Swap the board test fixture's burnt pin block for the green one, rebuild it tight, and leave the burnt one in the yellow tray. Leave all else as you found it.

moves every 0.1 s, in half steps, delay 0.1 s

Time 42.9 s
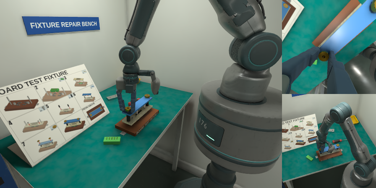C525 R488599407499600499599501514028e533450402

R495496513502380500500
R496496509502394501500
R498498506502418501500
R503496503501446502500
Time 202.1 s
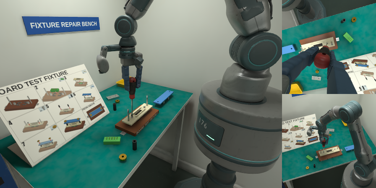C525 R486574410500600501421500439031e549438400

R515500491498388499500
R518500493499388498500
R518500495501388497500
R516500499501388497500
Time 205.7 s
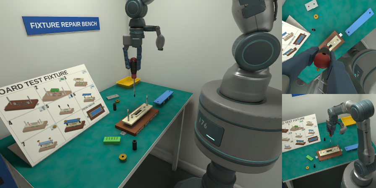C525 R495559438500600499597500475031e562434408

R516514560500598500500
R517514560502598499500
R516514560502598499500
R515514559500598500500
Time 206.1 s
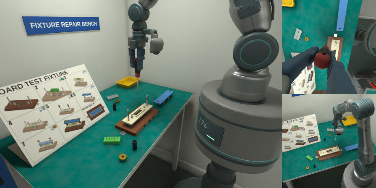C525 R498563451500600500557500418031e560436414

R514514561500598500500
R515514559500598500500
R514514559502600500500
R514514559502600500500
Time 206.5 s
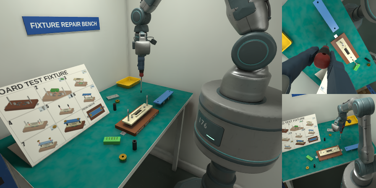C525 R501566464500600499488500401031e558439422

R516514561500598500500
R515514560500598500500
R515514560500598500500
R516514559502598499500
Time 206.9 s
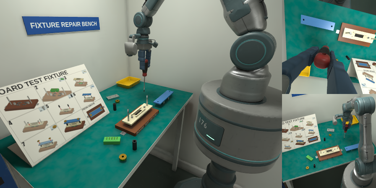C525 R503570476501600499426500433031e556442429

R515514559503598500500
R515514560502598501500
R515514560500598500500
R514514556500592500500
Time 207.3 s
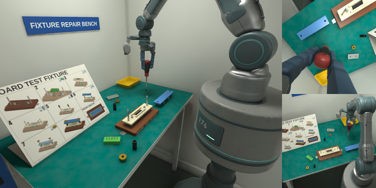C525 R506573489500600499400500498031e555447437

R513512552502584500500
R510510541502570500500
R510510532502554499500
R508520523500540500500
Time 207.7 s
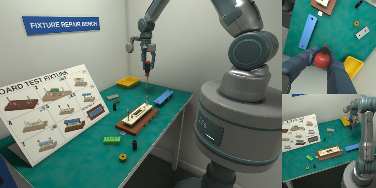C525 R508577498501600499413501548031e555451443

R506530519501530502500
R504536509501518502500
R504532502
R503518498
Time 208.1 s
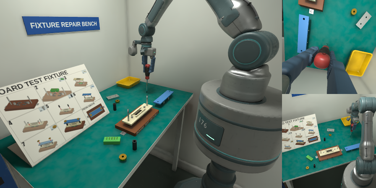C525 R508584501500600499421500561031e553455447

hold
hold
hold
R502498499
R502502499
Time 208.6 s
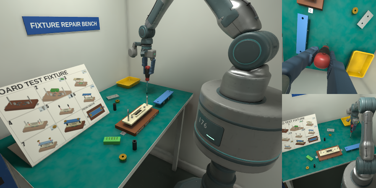C525 R508585501500600500420500561031e553455447

R502506499
R503506498
R503504498
R504504499
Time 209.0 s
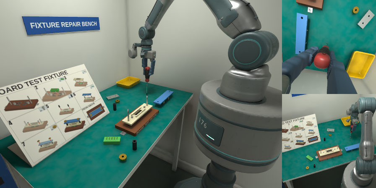C525 R508586501500600500420500561031e552456448

R502496499
hold
hold
hold
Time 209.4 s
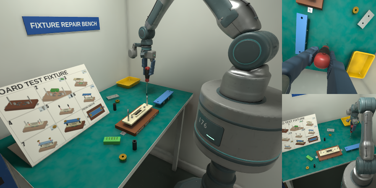C525 R508586501500600500420500561031e552456448

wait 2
R504496499500500500506
hold
R502498499
R495500491
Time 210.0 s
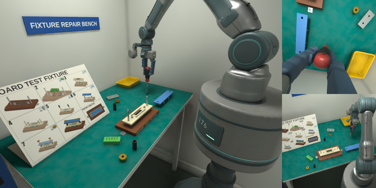C525 R508586501500600499420500561031e552456448

R487502480502500499500
R473506458
R459514440
R454526430
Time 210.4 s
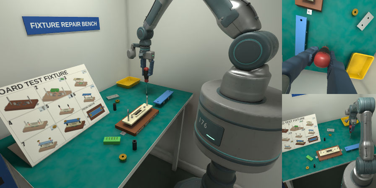C525 R504587496500600501420500561031e549455444

R452538428
R456550430
R460560435
R463570442
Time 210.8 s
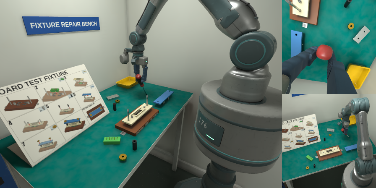C525 R493595482501600501420500560032e540460440

R468574452
R474574459
R479572466
R486564475
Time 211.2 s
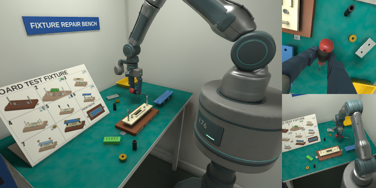C525 R487610473501600501420501561031e530469440

R492552483
R498534491
R501520494
R499514496
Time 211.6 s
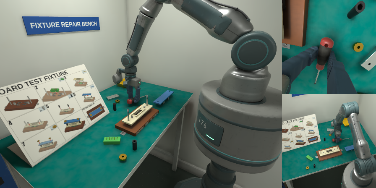C525 R485620470501600501420500560031e526475441

R499514496498502501514
R500508497
hold
hold
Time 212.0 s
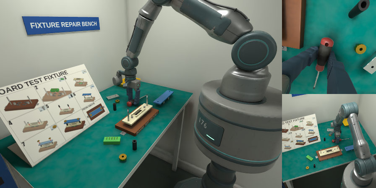C525 R484622470501600500421501561031e525477441

hold
hold
hold
hold
hold
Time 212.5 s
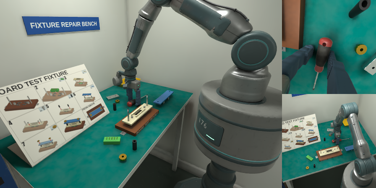C525 R484623470501600500421500561045e525477442

hold
hold
R500486500
R498474501
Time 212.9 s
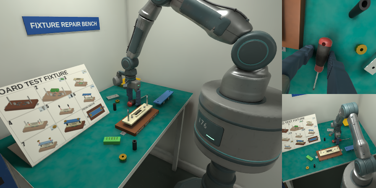C525 R484622470500600500421500561045e525476441

R498450501500498500500
R500434497500496500500
R505432491500484500500
R510440483500470500500
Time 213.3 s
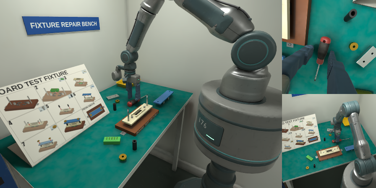C525 R484611469500600500418500557045e530468438

R512452475500456500500
R514458468500446500528
R516460461500428500500
R521456452500414500500
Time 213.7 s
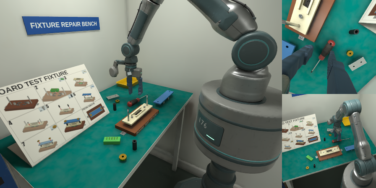C525 R486602463500600500402500521064e534460433

R523454446500406500500
R524452445500404500500
R523456447500404498500
R523462446501404498500
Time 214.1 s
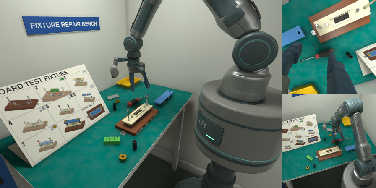C525 R491593452500600501412500453074e539451424

R523470447500404500500
R523474447498402499500
R524478446499402499500
R523482446500404500500
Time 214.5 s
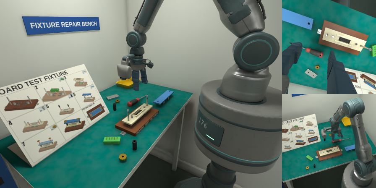C525 R495588441500600501464500407074e544445417

R522488446500404500500
R522494446500404500500
R522500447500404498500
R524504449500408498500
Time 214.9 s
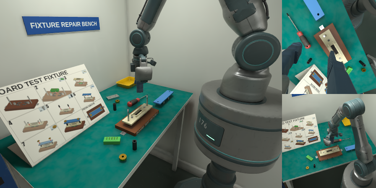C525 R499587430500600500532501405074e547442412

R519510456500420500500
R517516464500434500500
R514522471500448500500
R512530475500460500500
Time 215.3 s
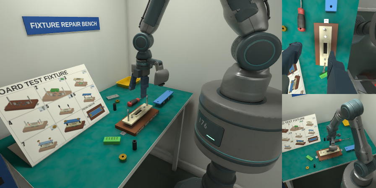C525 R502590422500600501574501433074e545442408

R509552483500472500500
R507572489500482500500
R504578495
R502574499500498500500
